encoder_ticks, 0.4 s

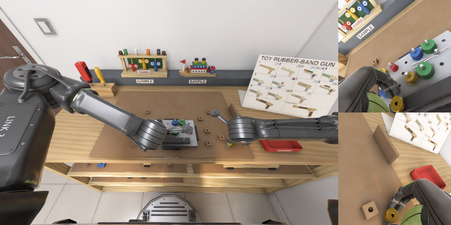R joints 100 58 -116 138 56 -102 137, 361 -286 27, -1 0 -100, 56 -83 0, 21, tips 15 29 124, 24 64 125, 6 64 125, -10 43 56, -22 42 51. L joints 102 21 -107 133 -123 93 -57, 370 45 55, 1 0 -100, -99 -14 -1, 32, tips 15 -23 124, 24 -70 125, 6 -70 125, -10 -41 59, -21 -40 54. Torso joints 363. Base. Head 0 46. Camera 103 -1 493, 69 0 -72, 0 -100 0
3187,2711,730,3618,2680,889,3604,21,15,29,124,24,64,125,6,64,125,-10,43,56,-22,42,51,3203,2285,826,3556,644,3104,1396,32,15,-23,124,24,-70,125,6,-70,125,-10,-41,59,-21,-40,54,363,0,0,2048,2050,2571

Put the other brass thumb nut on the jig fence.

3187,2711,731,3618,2681,888,3604,5,16,38,122,23,60,124,6,60,123,-10,43,56,-22,42,51,3257,2107,792,3349,992,3221,1875,32,15,-23,124,24,-70,125,7,-70,125,-10,-40,65,-21,-39,57,363,0,0,2048,2049,2571
